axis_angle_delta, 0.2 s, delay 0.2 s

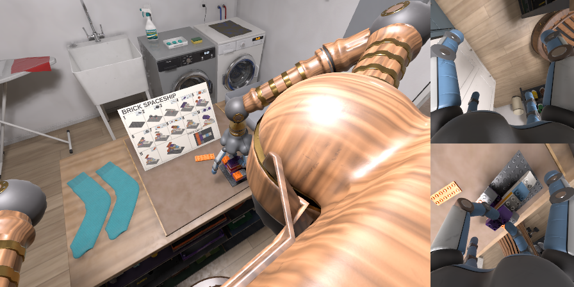R 353 -527 970, -4 -9 -99, -94 35 0, 25, tips 0 -22 163, 115 0 177, 0 22 163, -116 0 176. L 554 476 1067, 0 0 -100, 0 -100 0, 195, tips 0 110 179, 110 0 179, 0 -110 179, -110 0 179. Base. Head -50 48. Camera 87 -63 1666, 43 -50 -75, -76 -65 0

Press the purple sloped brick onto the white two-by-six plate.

right position: 0.0 0.0 -1.0; rotation: 0.28 -0.95 0.12 0.1; gripper: 1.0; thumb: 0.0 1.4 -1.1; index: 0.0 0.0 0.0; middle: 0.0 -2.1 -1.6; ring: 0.0 0.0 0.0
left position: 0.0 0.0 0.0; rotation: -0.61 -0.79 0.05 0.1
base: 0.0 0.0 0.0
